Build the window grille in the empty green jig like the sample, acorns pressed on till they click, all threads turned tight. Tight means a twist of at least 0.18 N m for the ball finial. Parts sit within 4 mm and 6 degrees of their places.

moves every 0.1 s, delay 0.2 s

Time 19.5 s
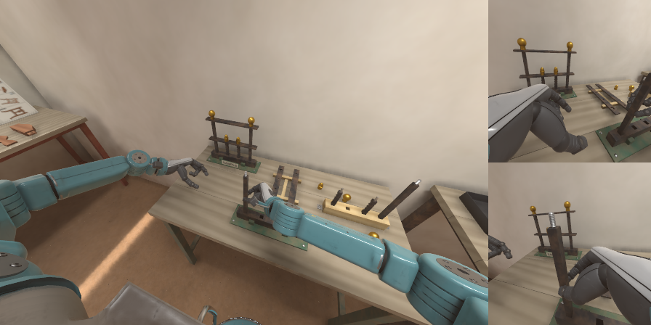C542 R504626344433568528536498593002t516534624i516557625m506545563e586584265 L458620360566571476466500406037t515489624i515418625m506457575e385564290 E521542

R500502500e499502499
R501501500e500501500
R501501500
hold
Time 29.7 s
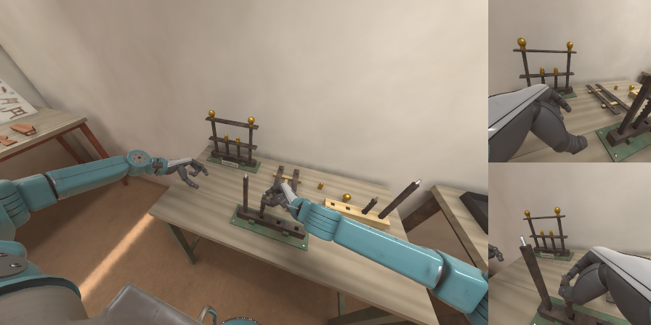C542 R520619338432568525534500594002t516535624i517558625m506545562e602580257 L458619360566571476466500406037t515489624i515418625m506457575e385564290 E521542

hold
hold
R501500501
R501501502
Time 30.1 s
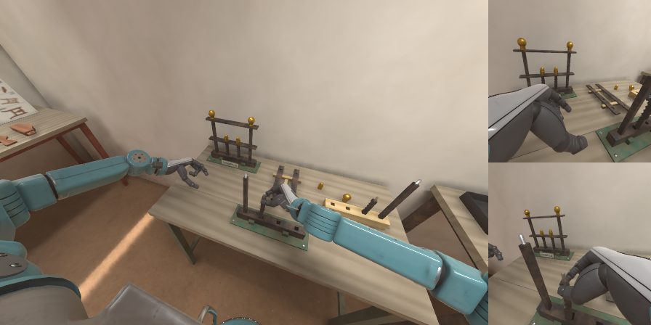C542 R520619337432568525534500594002t517534624i517558625m506545562e602580257 L458619360566571476466500406037t515489624i515418625m506457575e385564290 E521542

R502503503t502517494
R503504503
R503503503
R502502502
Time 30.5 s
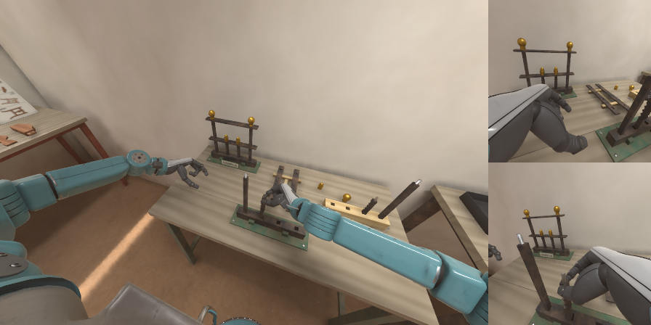C542 R521620338431568525534500594002t517534624i517558625m506545562e602580257 L458619360566571476466500406037t515489624i515418625m506457575e385564290 E521542

hold
hold
hold
R500500500
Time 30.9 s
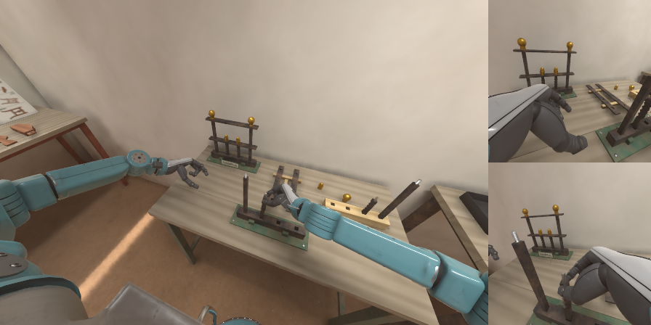C542 R522621339432568525534500594002t517534624i517558625m506545562e602580257 L458619360566571476466500406037t515489624i515418625m506457575e385564289 E521542

R500501500
R500502500
R501504500
R500505500
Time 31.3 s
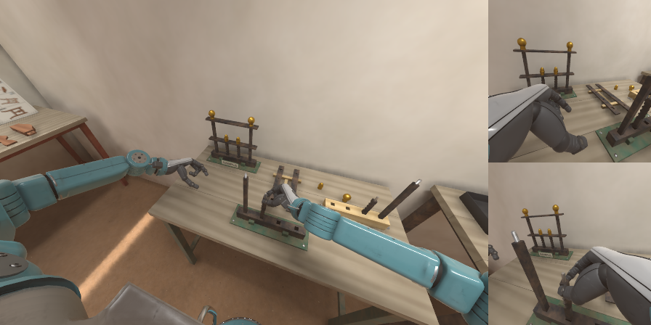C542 R522622339432568525534500594002t517534624i517558625m506545562e602581257 L458619360566571476466500406037t515489624i515418625m506457575e385564289 E521542

R500505500
R499504499501500500500
R499504499501500499500
R498504498501500499500
